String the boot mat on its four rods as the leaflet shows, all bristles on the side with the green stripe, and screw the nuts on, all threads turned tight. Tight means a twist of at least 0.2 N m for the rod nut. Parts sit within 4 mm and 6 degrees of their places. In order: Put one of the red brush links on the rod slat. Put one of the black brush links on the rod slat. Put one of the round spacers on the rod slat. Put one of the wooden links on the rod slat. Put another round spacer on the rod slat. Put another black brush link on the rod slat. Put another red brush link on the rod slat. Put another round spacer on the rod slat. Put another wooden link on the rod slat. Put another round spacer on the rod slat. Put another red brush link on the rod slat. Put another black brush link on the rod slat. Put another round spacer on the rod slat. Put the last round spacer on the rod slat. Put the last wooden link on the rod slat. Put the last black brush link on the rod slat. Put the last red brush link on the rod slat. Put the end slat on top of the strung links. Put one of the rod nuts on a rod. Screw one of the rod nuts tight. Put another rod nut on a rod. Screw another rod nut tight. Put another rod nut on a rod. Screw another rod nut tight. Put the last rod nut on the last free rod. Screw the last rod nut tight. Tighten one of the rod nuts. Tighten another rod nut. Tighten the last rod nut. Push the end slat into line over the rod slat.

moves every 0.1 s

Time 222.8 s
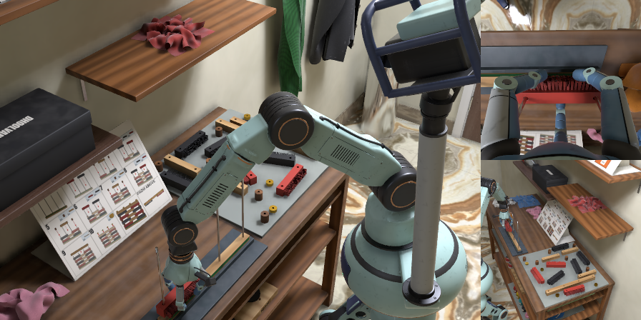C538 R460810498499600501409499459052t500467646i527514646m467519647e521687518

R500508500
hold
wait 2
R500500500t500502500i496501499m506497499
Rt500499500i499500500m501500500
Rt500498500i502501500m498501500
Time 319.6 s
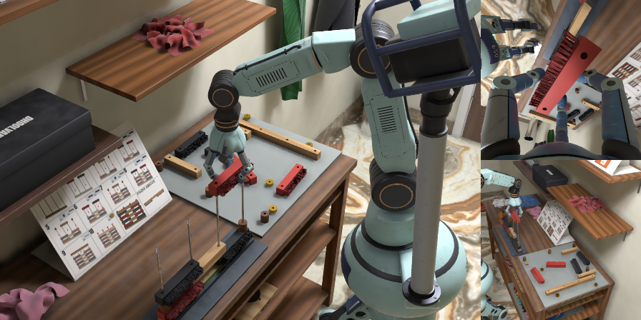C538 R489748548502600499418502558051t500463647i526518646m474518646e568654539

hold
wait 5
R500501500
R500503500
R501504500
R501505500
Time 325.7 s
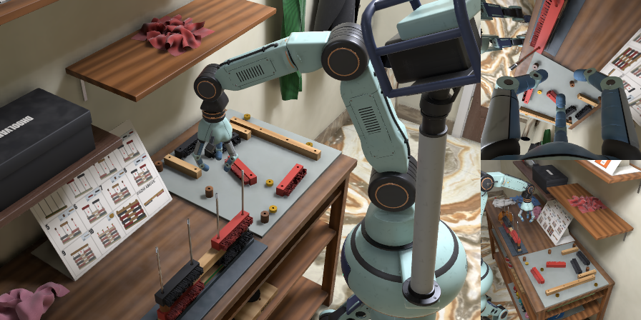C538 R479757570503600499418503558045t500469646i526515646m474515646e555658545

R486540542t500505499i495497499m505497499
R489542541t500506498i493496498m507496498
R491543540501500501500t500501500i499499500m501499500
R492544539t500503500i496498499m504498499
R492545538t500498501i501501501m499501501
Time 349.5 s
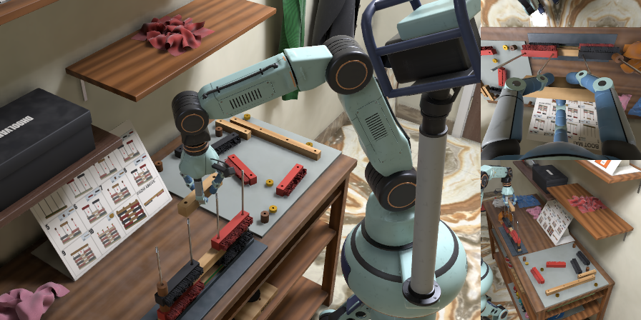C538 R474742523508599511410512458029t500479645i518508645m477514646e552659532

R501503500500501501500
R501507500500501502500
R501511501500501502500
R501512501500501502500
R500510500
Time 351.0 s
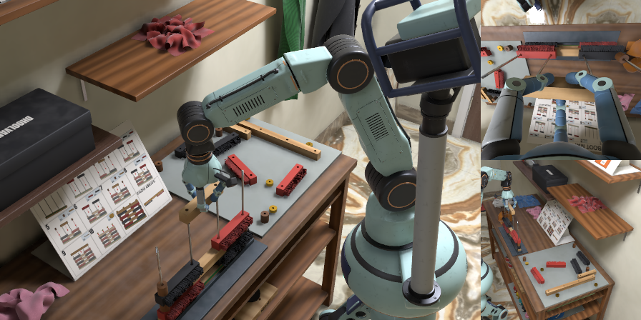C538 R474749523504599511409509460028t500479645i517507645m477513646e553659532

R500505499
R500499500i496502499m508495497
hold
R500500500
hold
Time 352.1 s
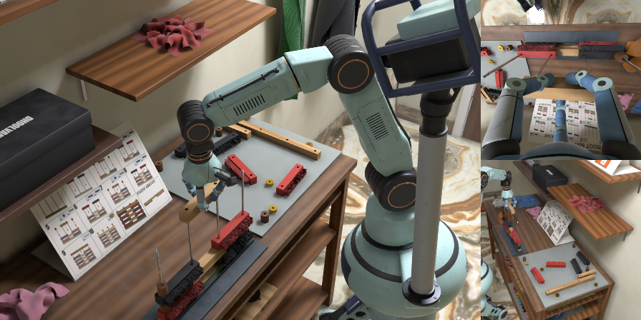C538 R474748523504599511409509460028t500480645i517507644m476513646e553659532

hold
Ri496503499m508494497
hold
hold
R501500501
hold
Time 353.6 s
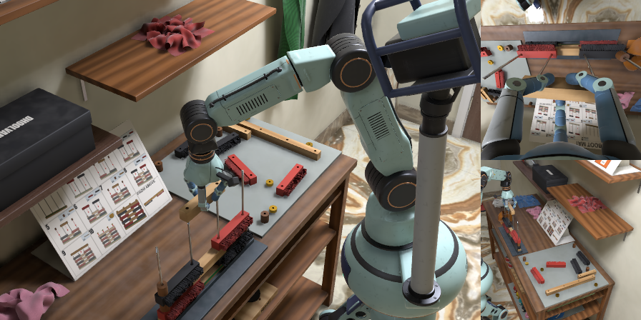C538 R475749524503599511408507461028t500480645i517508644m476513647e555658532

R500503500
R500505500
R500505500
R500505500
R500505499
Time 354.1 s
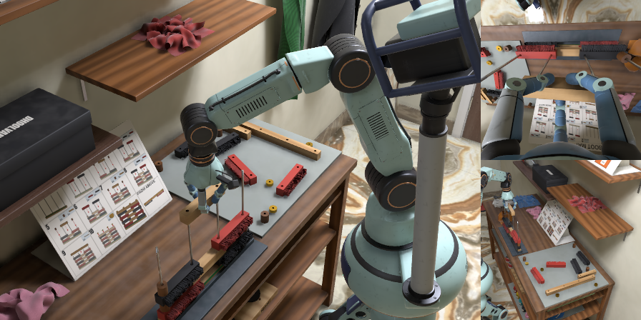C538 R475751524503599511408507461028t500480645i517508644m476513647e554659532

R500505499
R500505500
R500504500
hold
Ri496503500m510494496
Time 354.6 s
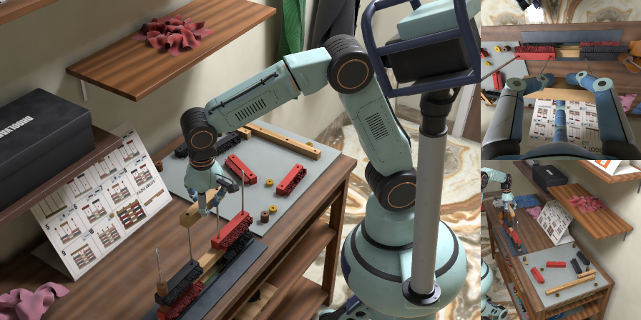C538 R475753524503599511408507461028t500480645i517508644m476513647e553659532

R500499500
hold
R500503500
R500509500
R500518500
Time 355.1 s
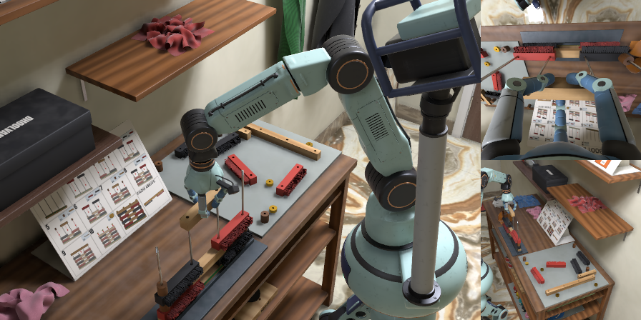C538 R475754524503599511408507461028t500480645i517509645m476513647e552659532

R500529500
R500536500
R500540500
R500541500
R500543500
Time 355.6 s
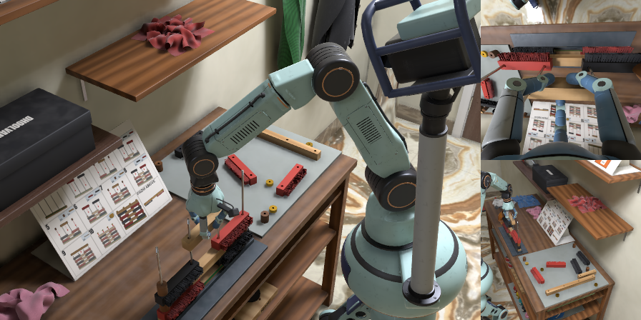C538 R475775524503599511408507461028t500480645i517509645m476513647e544664531

R500538500
R499530500
R500520500
R500512500
R500505500
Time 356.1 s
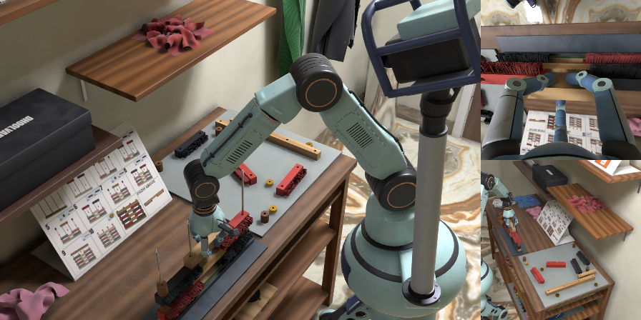C538 R475790524503599511408507461028t500480645i517509645m476513647e537669529

hold
hold
Rt500501499i498501499m505497498
Rt500501500i500499500m501500500
Rt500498500i502501500m498501500
Rt500496500i504503500m497502500
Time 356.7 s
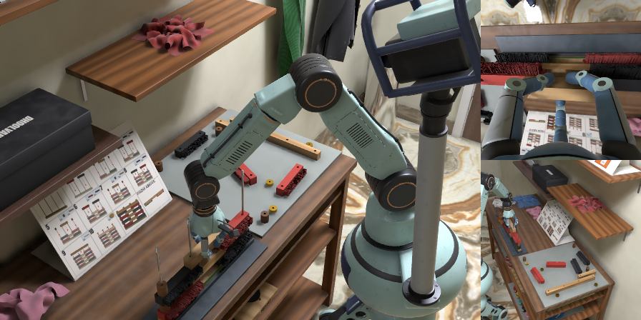C538 R475790524503599511408507461031t500479645i518508645m474514647e537669529

Rt500489501i510507501m493504500
Rt500489501i510508502
Rm498501500
Rm501500500
hold
hold
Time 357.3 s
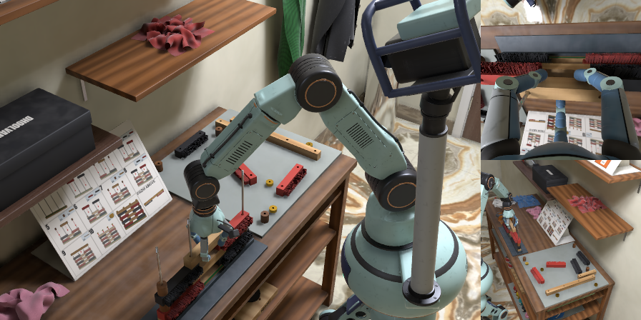C538 R475790524503599511408507461050t500467646i528516647m470517647e537669529

R500493500
R500483500
R500467500
R501454500m501500500
R501445500
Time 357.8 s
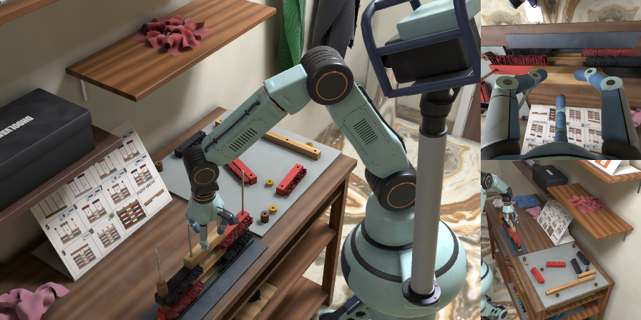C538 R475776524502599511408507461050t500467646i528516647m471517647e544664531

R500441501
R499441503
R498447508t500504501i495497500m505497500
R494463521501500501500
R490481534501500502500t500505500
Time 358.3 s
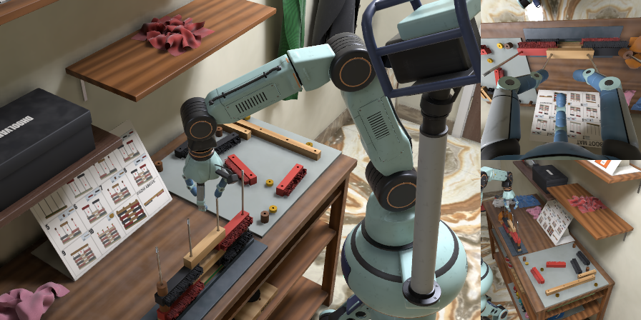C538 R474747528501599512408506461043t500470647i525515647m474515647e555658533

R486500546501500503500t500503499i496498499m504497499
R484516552502499504500i499500500m501499500
R483525553502499504500t500501500
R484530552502499504500i501500500
R485534551502499504500
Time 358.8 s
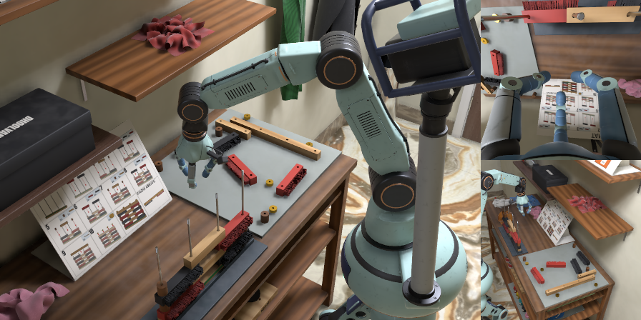C538 R465755555495599513409501460038t500473646i523514647m477514647e549661540

R485536550502500505500
R485537549502500505500
R486538549502499505500
R485538549502499505500
R485538549502500505500
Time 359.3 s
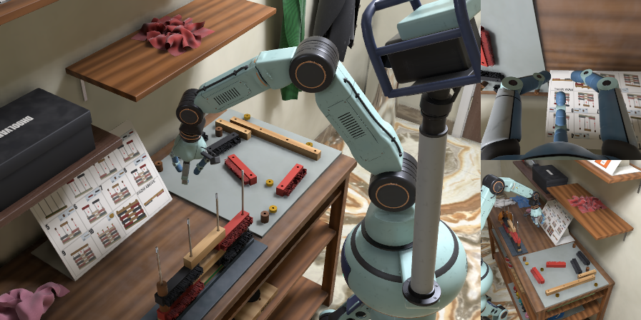C538 R457775583487598515409495458038t500473647i523513646m477514647e537670551

R484537548502500504500
R484536548502499504500
R482534550502499505500
R481532551502499505500
R479529552502499505500
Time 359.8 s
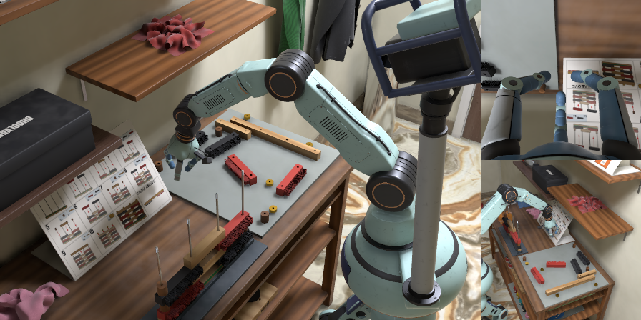C538 R447794610480597517410489457038t500473647i523513646m477514647e525686565

R476526553503500505500
R474521553502500505500
R472517552502499505500
R471514549502499505500
R473510543502500504500
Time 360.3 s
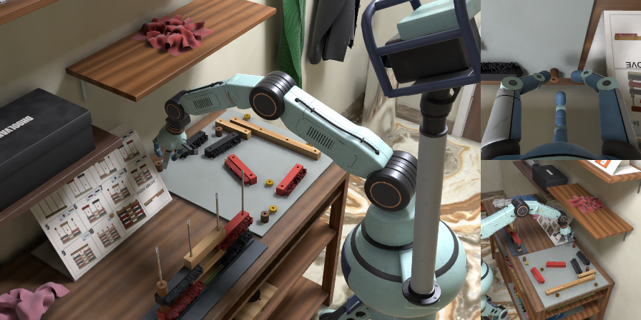C538 R435803636473594519412484456038t500473647i523513646m477514647e517711581

R480506531502500503500
R487504518
R493502508
R497501502500500501500
hold
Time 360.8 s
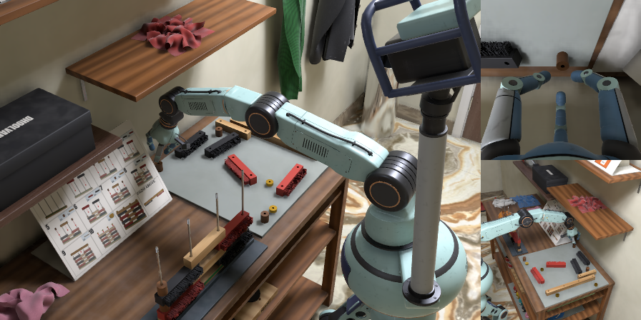C538 R427806648470593521412482456038t500473647i523513646m477514647e515727587

hold
hold
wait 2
R499504499
R499509499500499501500
R499516499
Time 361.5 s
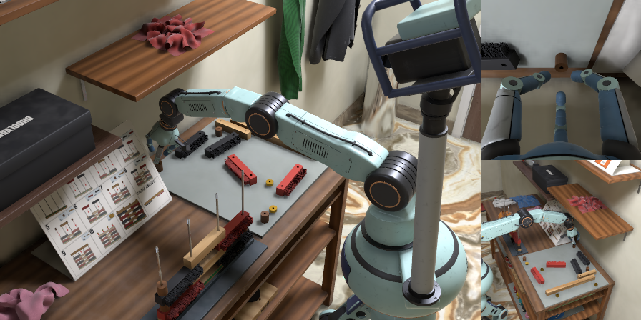C538 R426807648470593521412481455038t500473647i523513646m477514647e515728587

R499521500
R499523500
R500521500
R500515499
R500511500
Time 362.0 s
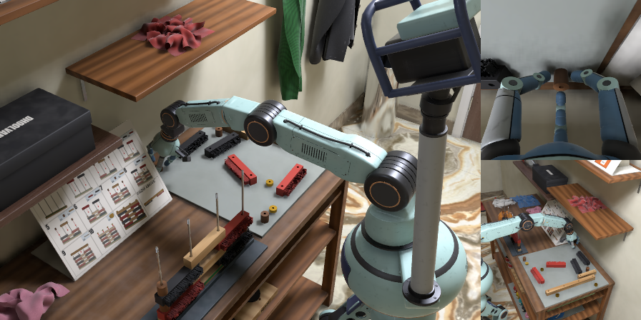C538 R426818647469593520413481455038t500473647i523513646m477514647e514735587

hold
R500501500
hold
hold
Rt500505500i496498500m505497500
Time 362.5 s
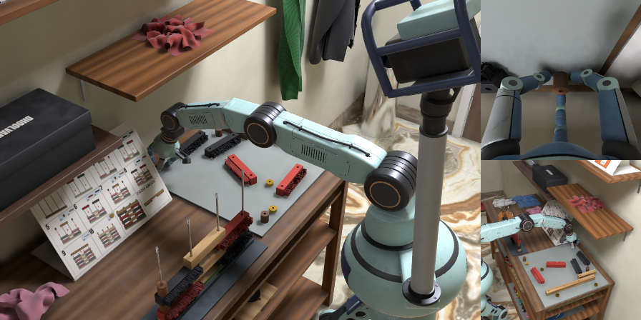C538 R426820647469593520413481455038t500473647i523513646m477514647e514736587

hold
Rt500505500i496498500m505497500
Rt500505500i496498500m505497499
Rt500505500i496498500m505497500
Rt500505500i496498500m505497500
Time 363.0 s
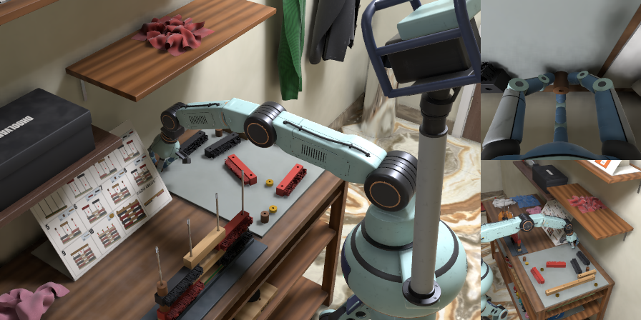C538 R426820647469593520413481455024t500481647i518511647m483510647e514736587

Rt500501500i499499500m501499500
Rt500503498i496497498m505497497
hold
hold
Ri496498498m503498498
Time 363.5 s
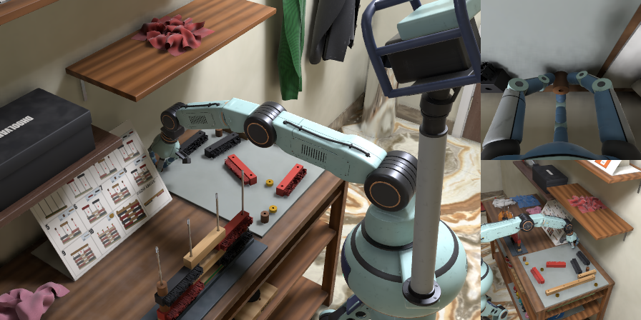C538 R426820647469593520413481455022t500481646i518510647m484509646e514736587

hold
hold
R500493500
R501485499
R505476494
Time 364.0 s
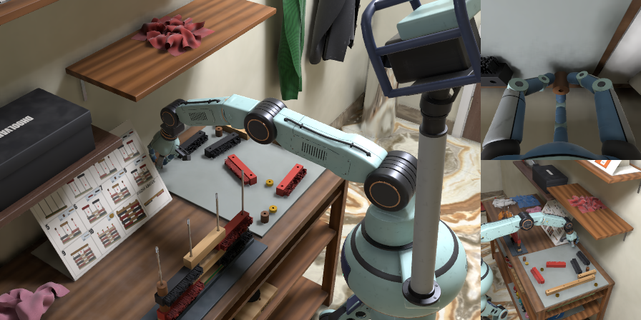C538 R427815647469593520413481455022t500481646i517510646m484509646e514733587

R511471486500499500500
R519469475500497500500
R526473466500496499500
R531476460500496499500
R533478457499496499500
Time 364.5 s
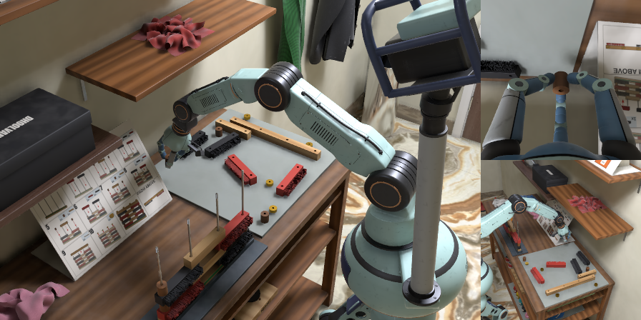C538 R439800630467593519416481450022t500481646i517510646m484509646e521700578

R532478456499496498500
R532477456499496498500
R531475458499496499500
R530473458499496499500
R530471458499495498500
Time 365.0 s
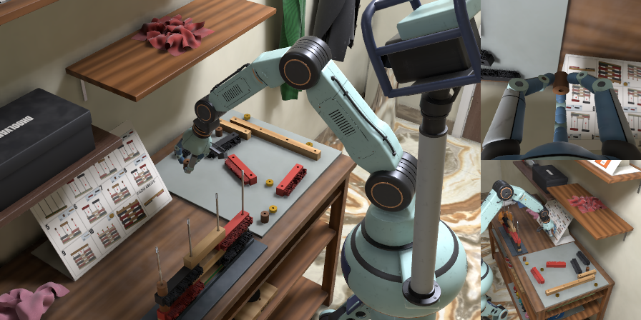C538 R455788609467593517419481444022t500481646i517510646m484509646e535675563

R528470459499495498500
R528468459499496499500
R527467460499496499500
R527466460499495499500
R526466460499495498500
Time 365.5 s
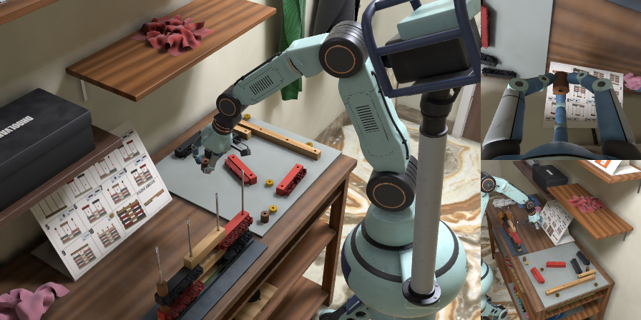C538 R472768584466593513425482437022t500481646i517510646m484509646e555659549

R526465460499495498500
R526466461499496499500
R527466460499496499500i497497498m502497499
R527466460499496499500
R525469462499496499500
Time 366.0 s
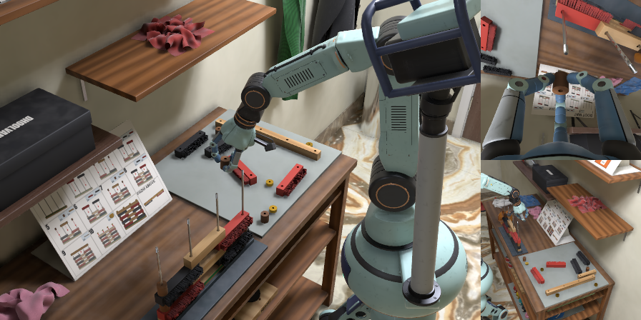C538 R487749562466593510430482431022t500481646i517510646m484509646e581651537

R521474468499496499500
R514482477499497499500
R509489486
R504494494
R500498498
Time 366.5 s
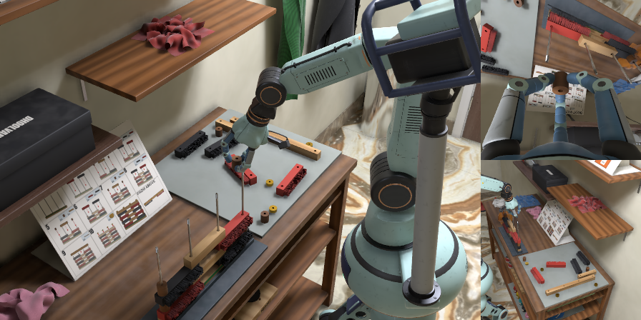C538 R494742553466594508432482429022t500480646i517510646m484508646e594650535

hold
hold
R500500500500499500500
hold
hold
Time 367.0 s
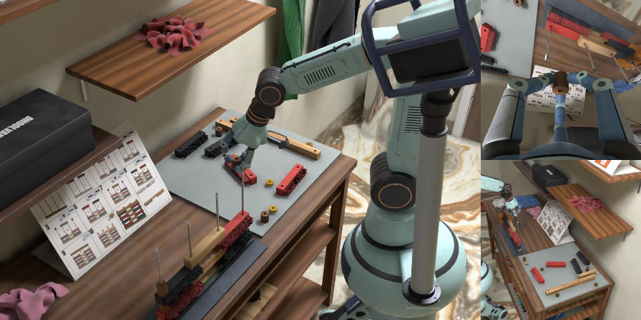C538 R493742553466594508433482428022t500480646i517510646m484508646e594650535

R502501503500501499500
R505503507501501498500
R508506511
R509509512502500498500
R507510510502501497500t500504498i498498499m503499499
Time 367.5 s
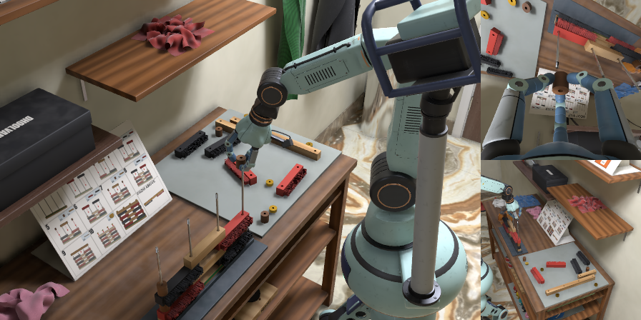C538 R497745558470595510431486429022t500480646i517510646m484508646e594650535

R505511507
R502508503
R501505500
hold
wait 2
R500501500
